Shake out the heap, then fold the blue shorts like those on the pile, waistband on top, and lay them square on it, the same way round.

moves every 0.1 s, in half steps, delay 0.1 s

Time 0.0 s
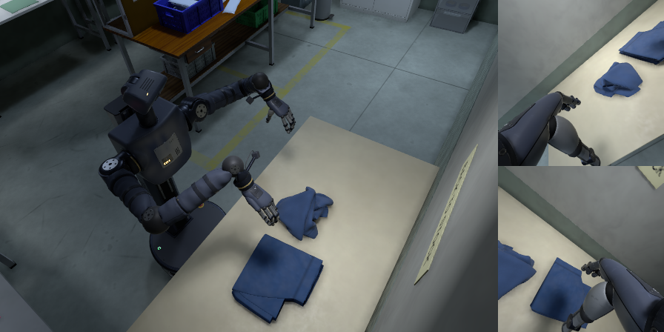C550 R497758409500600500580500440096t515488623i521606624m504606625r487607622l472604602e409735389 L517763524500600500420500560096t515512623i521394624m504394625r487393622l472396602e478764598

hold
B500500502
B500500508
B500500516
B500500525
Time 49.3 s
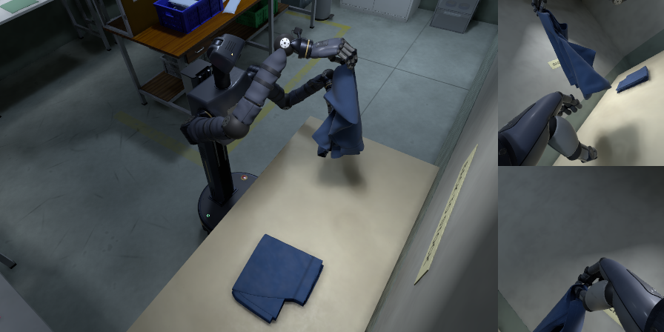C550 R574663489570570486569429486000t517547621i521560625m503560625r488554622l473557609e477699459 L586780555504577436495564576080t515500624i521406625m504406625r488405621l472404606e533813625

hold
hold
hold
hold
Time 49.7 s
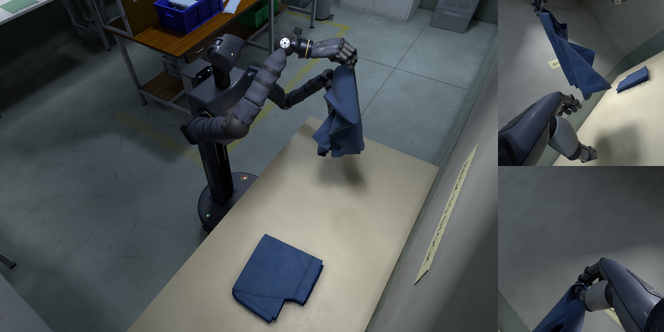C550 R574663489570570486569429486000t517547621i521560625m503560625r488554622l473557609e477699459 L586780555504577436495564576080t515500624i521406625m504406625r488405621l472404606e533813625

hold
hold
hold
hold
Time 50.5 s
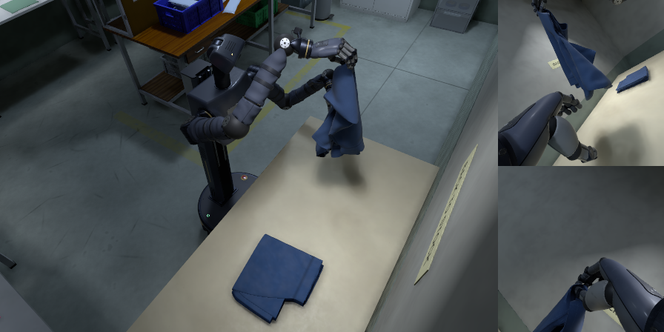C550 R574663489570570486569429486000t517547621i521560625m503560625r488554622l473557609e477699459 L586780555504577436495564576080t515500624i521406625m504406625r488405621l472404606e533813625

hold
hold
hold
hold
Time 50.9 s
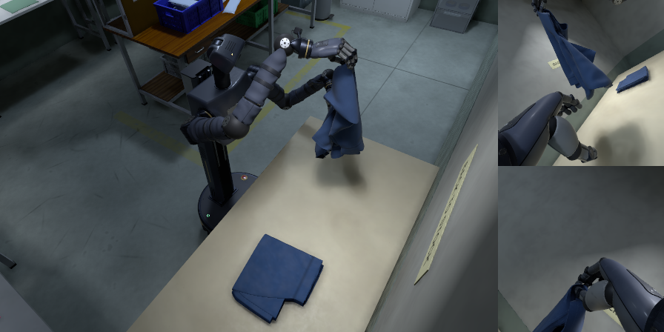C550 R574663489570570486569429486000t517547621i521560625m503560625r488554622l473557609e477699459 L586780555504577436495564576080t515500624i521406625m504406625r488405621l472404606e533813625

hold
hold
hold
hold
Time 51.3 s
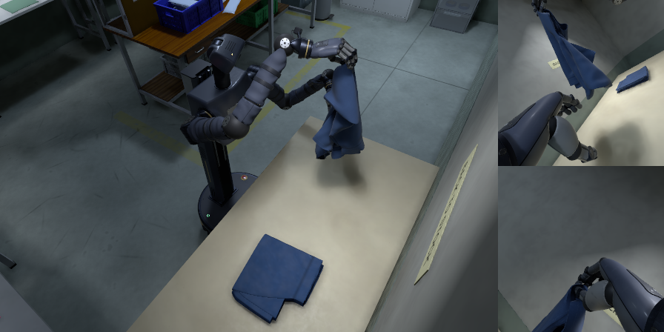C550 R574663489570570486569429486000t517547621i521560625m503560625r488554622l473557609e477699459 L586780555504577436495564576080t515500624i521406625m504406625r488405621l472404606e533813625

hold
hold
hold
hold
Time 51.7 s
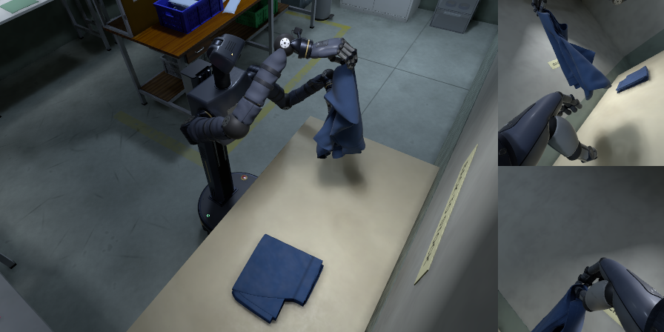C550 R574663489570570486569429486000t517547621i521560625m503560625r488554622l473557609e477699459 L586780555504577436495564576080t515500624i521406625m504406625r488405621l472404606e533813625

hold
hold
hold
hold
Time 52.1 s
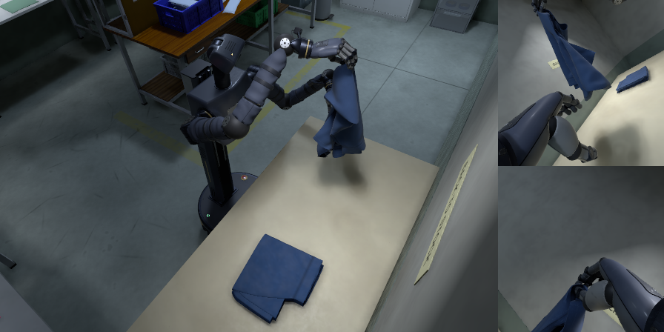C550 R574663489570570486569429486000t517547621i521560625m503560625r488554622l473557609e477699459 L586780555504577436495564576080t515500624i521406625m504406625r488405621l472404606e533813625

hold
hold
hold
hold
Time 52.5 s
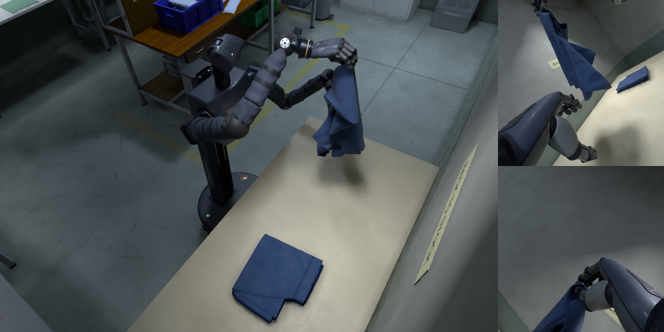C550 R574663489570570486569429486000t517547621i521560625m503560625r488554622l473557609e477699459 L586780555504577436495564576080t515500624i521406625m504406625r488405621l472404606e533813625

hold
hold
hold
hold
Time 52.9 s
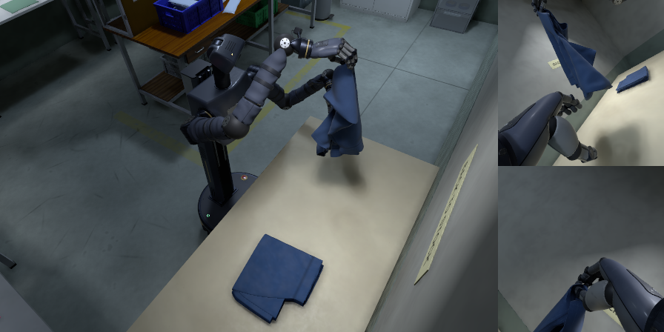C550 R574663489570570486569429486000t517547621i521560625m503560625r488554622l473557609e477699459 L586780555504577436495564576080t515500624i521406625m504406625r488405621l472404606e533813625

hold
hold
hold
hold
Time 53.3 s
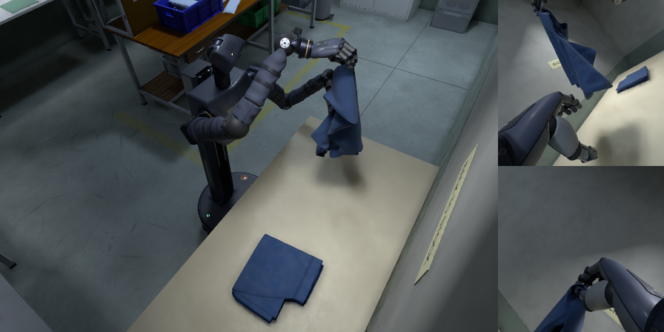C550 R574663489570570486569429486000t517547621i521560625m503560625r488554622l473557609e477699459 L586780555504577436495564576080t515500624i521406625m504406625r488405621l472404606e533813625

hold
hold
hold
hold
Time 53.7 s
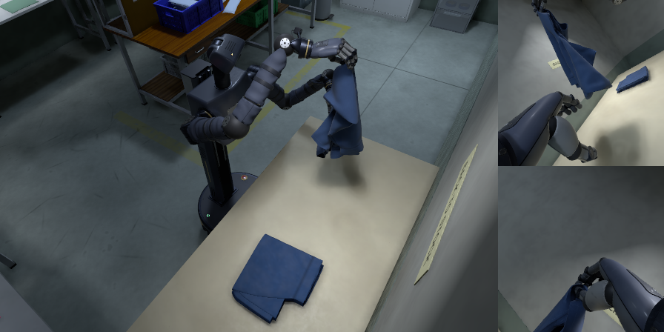C550 R574663489570570486569429486000t517547621i521560625m503560625r488554622l473557609e477699459 L586780555504577436495564576080t515500624i521406625m504406625r488405621l472404606e533813625

hold
hold
hold
hold
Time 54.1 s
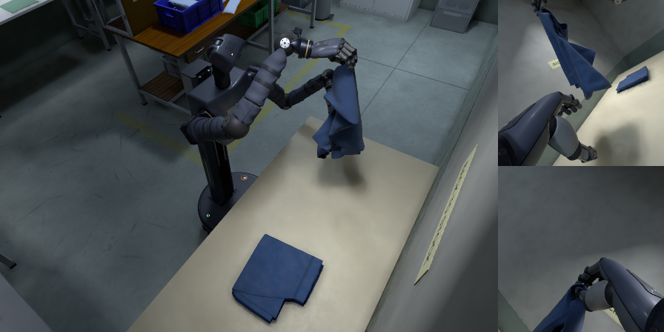C550 R574663489570570486569429486000t517547621i521560625m503560625r488554622l473557609e477699459 L586780555504577436495564576080t515500624i521406625m504406625r488405621l472404606e533813625

hold
hold
hold
hold
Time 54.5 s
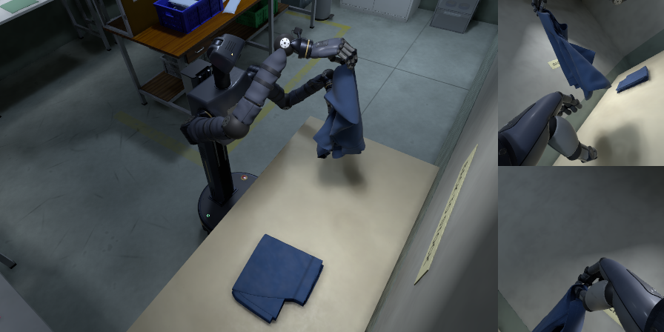C550 R574663489570570486569429486000t517547621i521560625m503560625r488554622l473557609e477699459 L586780555504577436495564576080t515500624i521406625m504406625r488405621l472404606e533813625

hold
hold
hold
hold
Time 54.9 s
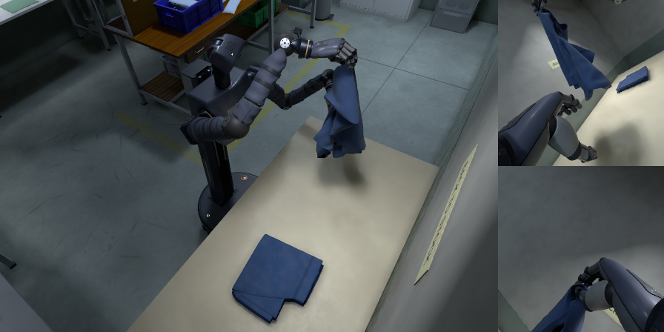C550 R574663489570570486569429486000t517547621i521560625m503560625r488554622l473557609e477699459 L586780555504577436495564576080t515500624i521406625m504406625r488405621l472404606e533813625

hold
hold
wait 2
R494500500500496498500 L504496500494504500500
R486500499500492498500 L508492499490508501500
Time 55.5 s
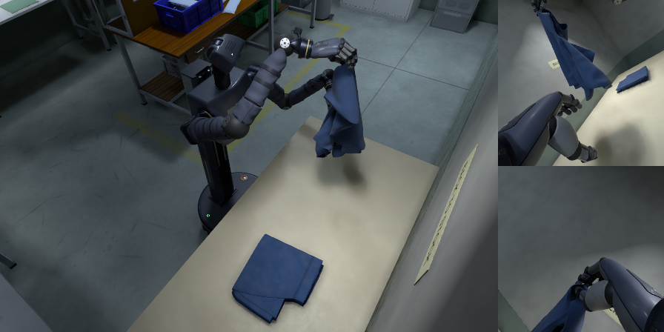C550 R574663489570570486569429486000t517547621i521560625m503560625r488554622l473557609e477699459 L586780555504577436495564576080t515500624i521406625m504406625r488405621l472404606e533813625

R482500497500490498500 L512488495490508501500
R478498494500490496500 L515486493488508499500
R476498498500488496500 L517486493488510499500
R476498498500488496500 L519484494490510501500
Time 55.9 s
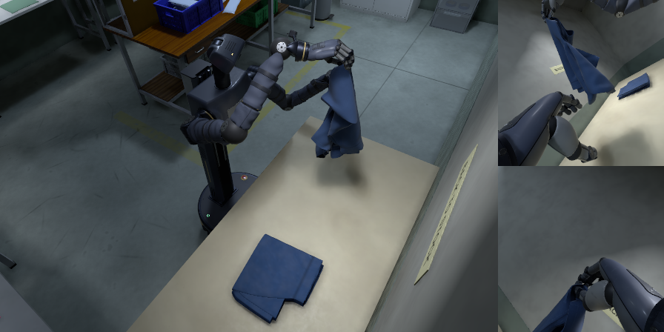C550 R571663489571569490569428490000t517547621i521560625m503560625r488554622l473557609e475702455 L588778554500572431499569572080t515500624i521406625m504406625r488405621l472404606e536813622

R474498498500490496500e492520479 L521482494490508501500
R472498498500490496500 L521482492488508501500
R470500498500490498500 L521484492488510501500
R468498495500490498500 L519484492488508499500
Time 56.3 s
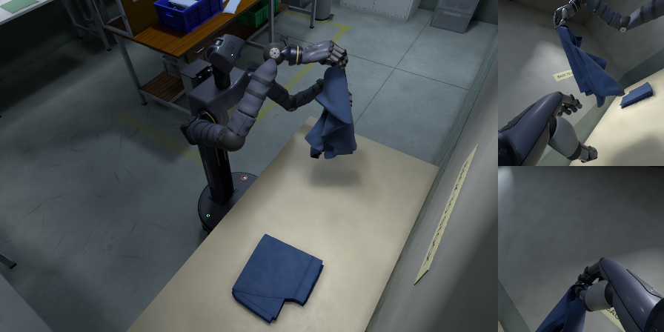C550 R565663488574567497567425496000t517547621i521560625m503560625r488554622l473557609e472706450 L593774552494565424504576564080t515500624i521406625m504406625r488405621l472404606e542811618

R468498497500488496500 L519484492490508499500
R466498497500488496500 L517488489490510501500
R466500497500490498500 L513490485490510501500
R468500497500490498500 L510492481492508501500
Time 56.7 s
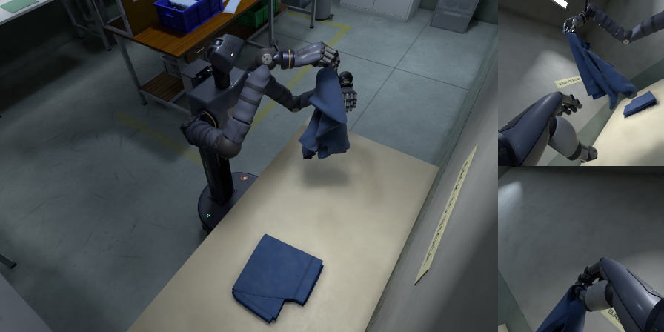C550 R558663488576565503565424502000t517547621i521560625m503560625r488554622l473557609e469709445 L597770550488558419508581557080t515500624i521406625m504406625r488405621l472404606e547809614

R466500497500490496500 L506494476492508503500
R466498497502490496500 L504494474492510503500
R466498495502490498500 L502494470492510501500
R468498497500488498500 L503494468492510501500
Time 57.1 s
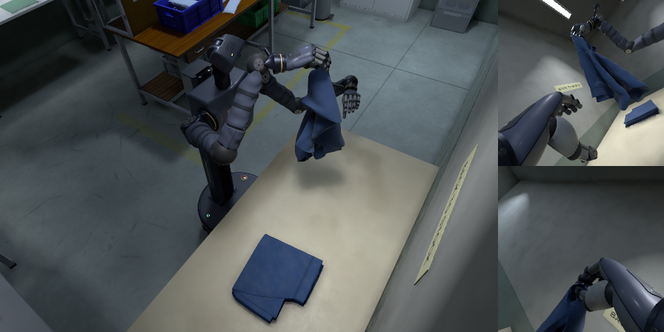C550 R551663487577563509563422506000t517547621i521560625m503560625r488554622l473557609e465712440 L598769545481552417511585551080t515500624i521406625m504406625r488405621l472404606e550808608

R468500497500488496500 L501494466492510503500
R468500497500490496500 L499494466492510503500
R470498498500490498500 L499494466492510501500
R472498498500490498500 L499494468492510501500
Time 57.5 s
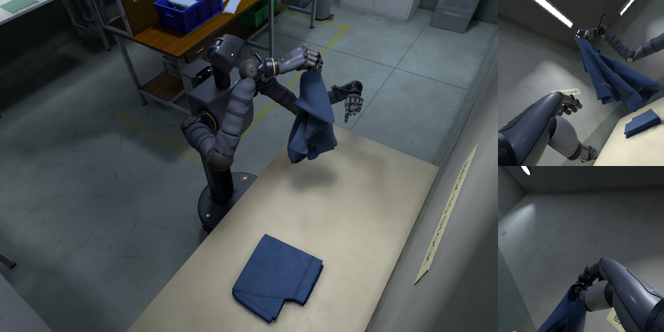C550 R544663487578561516560421511000t517547621i521560625m503560625r488554622l473557609e461716437 L598767537473546416513589545080t515500624i521406625m504406625r488405621l472404606e552806601

R474498498500490496500 L499496468492510503500
R476500498500490496500 L499496470492508503500
R478500496500490496500 L498496472492510503500
R480498498500488496500 L498496476492510501500
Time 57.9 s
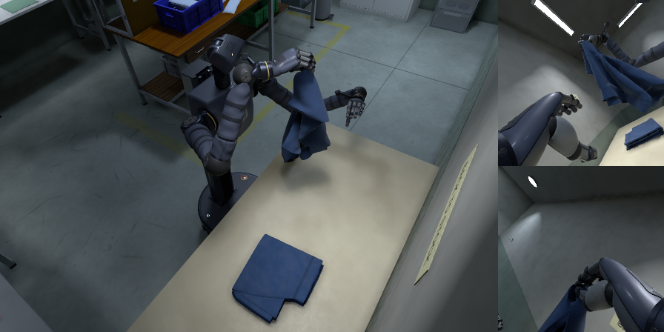C550 R539663487578559522557419515000t517547621i521560625m503560625r488554622l473557609e459719434 L598766530466540415514591538080t515500624i521406625m504406625r488405621l472404606e554805594

R482498499500488498500 L500498480492510501500
R486500499500490498500 L499498484494508503500
R492498499 L499498492496506502500
hold
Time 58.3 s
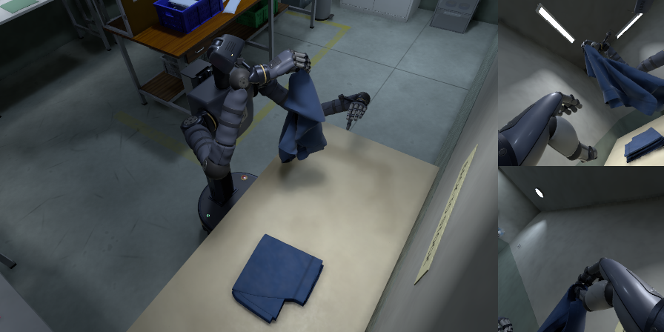C550 R535663486577557528554418520000t517547621i521560625m503560625r488554622l473557609e458722433 L598765525459535416515594531080t515500624i521406625m504406625r488405621l472404606e555803589

R498498502 L500500500
hold
hold
hold
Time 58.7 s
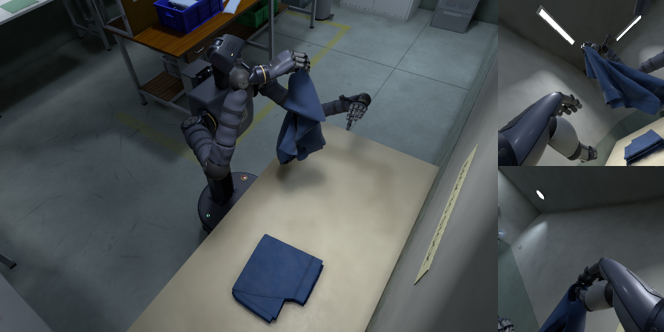C550 R534663486577557528553418520000t517547621i521560625m503560625r488554622l473557609e458722433 L597765525458534416515594530080t515500624i521406625m504406625r488405621l472404606e556803588

hold
hold
hold
hold
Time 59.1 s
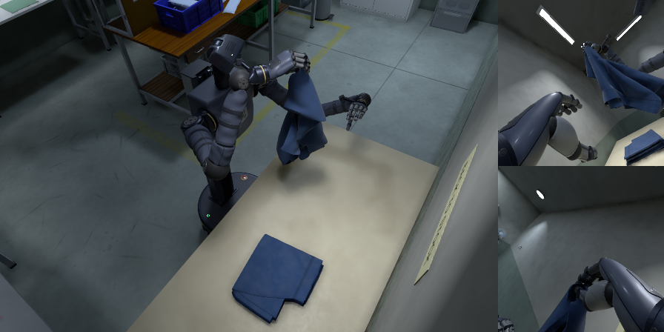C550 R535663486577557528554418520000t517547621i521560625m503559625r488554622l473557609e458722433 L597765525458534416515594530080t515500624i521406625m504406625r488405621l472404606e556803588

hold
hold
hold
hold
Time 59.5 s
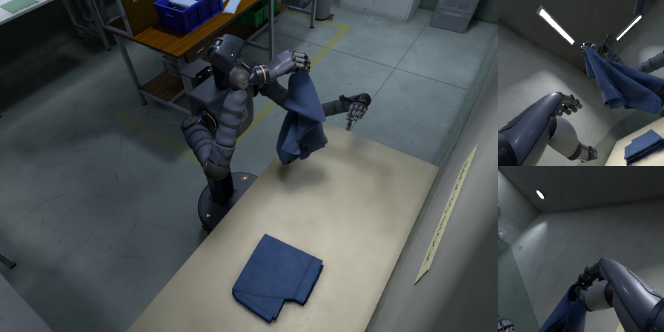C550 R535663486577557528554418520000t517547621i521560625m503559625r488554622l473557609e458722433 L598765525458534416515594530080t515500624i521406625m504406625r488405621l472404606e556803588

hold
hold
hold
hold
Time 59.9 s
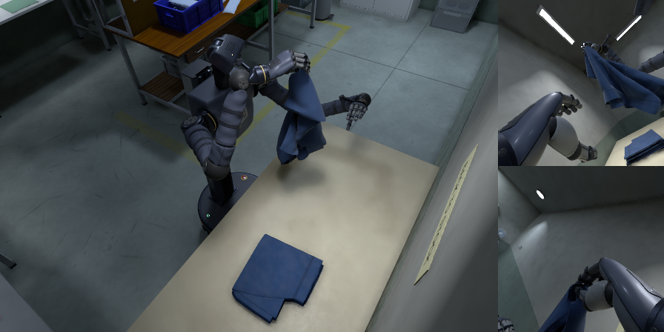C550 R535663486577557528554418520000t517547621i521560625m503559625r488554622l473557609e458722433 L598765525458534416515594530080t515500624i521406625m504406625r488405621l472404606e556803588

hold
hold
hold
hold
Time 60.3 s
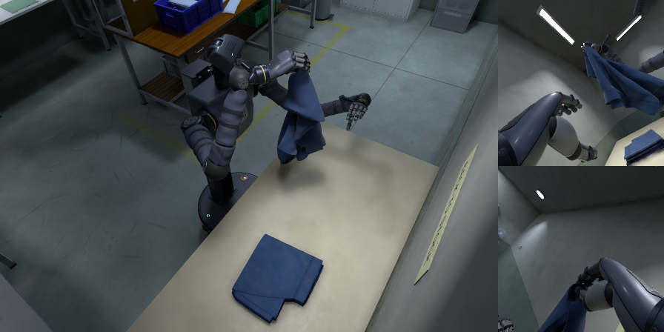C550 R535663486577557528554418520000t517547621i521560625m503559625r488554622l473557609e458722433 L598765525458534416515594530080t515500624i521406625m504406625r488405621l472404606e556803588

hold
hold
hold
hold
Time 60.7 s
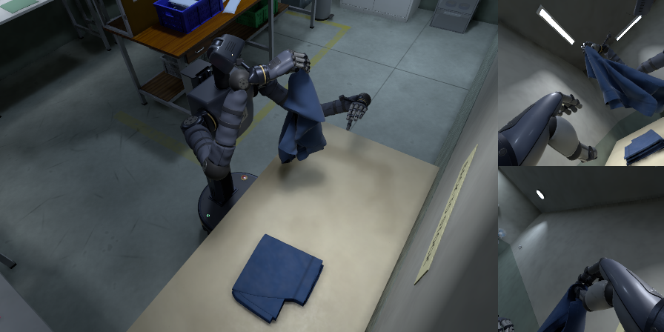C550 R535663486577557528554418520000t517547621i521560625m503559625r488554622l473557609e458722433 L598765525458534416515594530080t515500624i521406625m504406625r488405621l472404606e556803588

hold
hold
hold
hold
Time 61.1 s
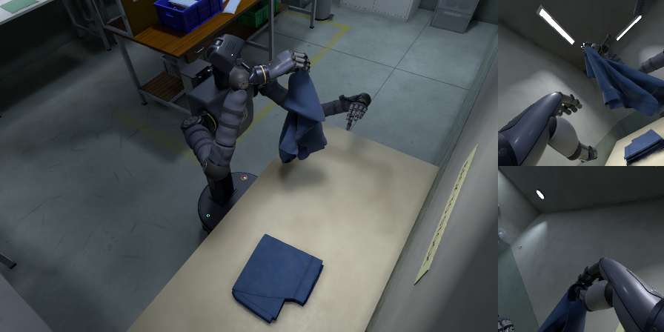C550 R535663486577557528554418520000t517547621i521560625m503559625r488554622l473557609e458722433 L598765525458534416515594530080t515500624i521406625m504406625r488405621l472404606e556803588

hold
hold
hold
hold
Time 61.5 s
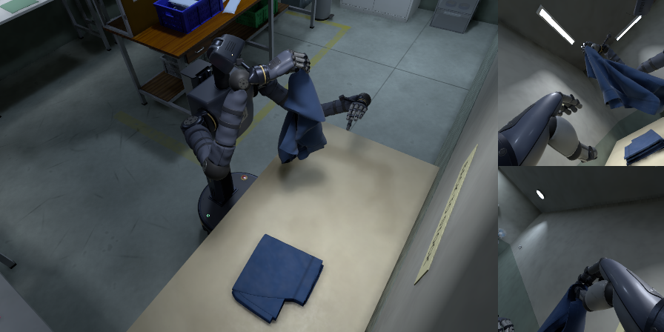C550 R535663486577557528554418520000t517547621i521560625m503559625r488554622l473557609e458722433 L598765525458534416515594530080t515500624i521406625m504406625r488405621l472404606e556803588

hold
hold
hold
hold
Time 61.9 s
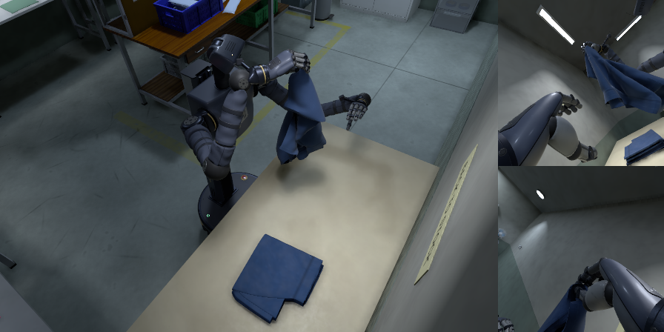C550 R535663486577557528554418520000t517547621i521560625m503559625r488554622l473557609e458722433 L598765525458534416515594530080t515500624i521406625m504406625r488405621l472404606e556803588

hold
hold
hold
hold
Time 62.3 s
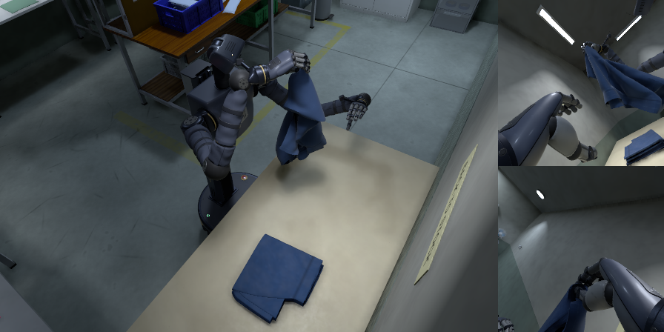C550 R535663486577557528554418520000t517547621i521560625m503559625r488554622l473557609e458722433 L598765525458534416515594530080t515500624i521406625m504406625r488405621l472404606e556803588

hold
hold
hold
hold
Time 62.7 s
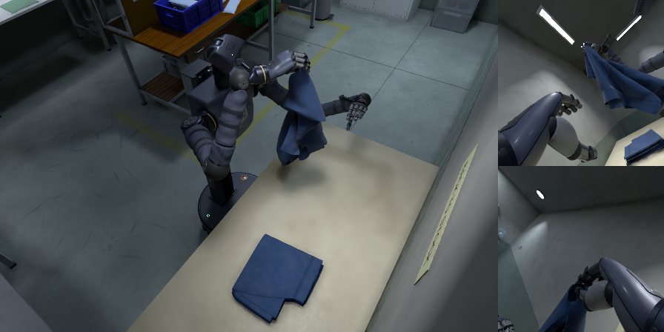C550 R535663486577557528554418520000t517547621i521560625m503559625r488554622l473557609e458722433 L598765525458534416515594530080t515500624i521406625m504406625r488405621l472404606e556803588

hold
hold
hold
hold
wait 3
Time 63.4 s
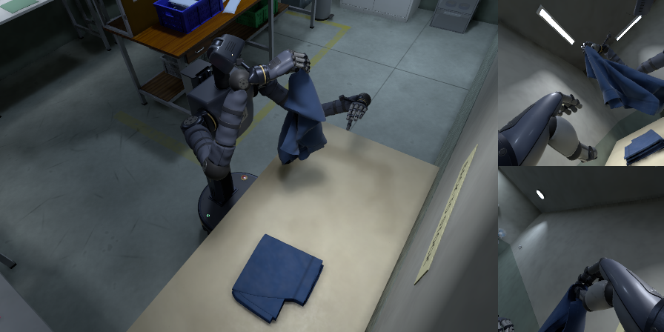C550 R535663486577557528554418520000t517547621i521560625m503559625r488554622l473557609e458722433 L598765525458534416515594530080t515500624i521406625m504406625r488405621l472404606e556803588

hold
hold
hold
hold
